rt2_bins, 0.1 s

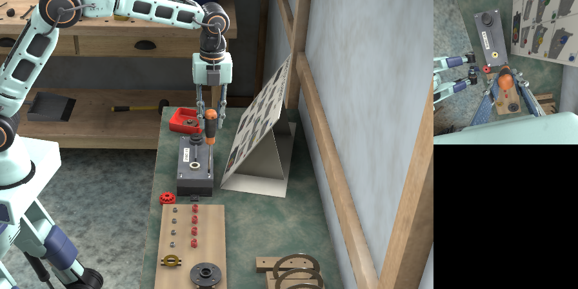R 523 218 253, 0 -1 -100, 95 31 0, 32. Base. Camera 799 -1054 1051, -16 81 -56, 98 22 3

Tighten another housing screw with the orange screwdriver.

0 128 129 128 128 128 170 213 128 128 128
